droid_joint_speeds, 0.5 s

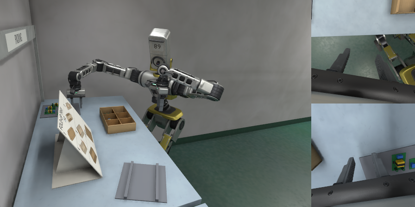R joints 110 53 -114 82 104 -84 -32, 500 -336 77, -1 1 -100, 85 -53 -1, 40. L joints 117 57 -87 118 116 -105 20, 340 220 211, 0 0 -100, -71 -71 0, 60. Torso joints 299. Base. Camera 1182 757 615, -77 -52 -36, -59 80 9

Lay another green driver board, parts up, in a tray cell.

[-0.27, -0.24, 0.12, -1.21, 0.04, -0.13, -0.90, 0.64, 0.00, 0.00, 0.00, 0.00, 0.00, 0.00, 0.00, 0.45, 0.000, 0.000, 0.000, 0.000]
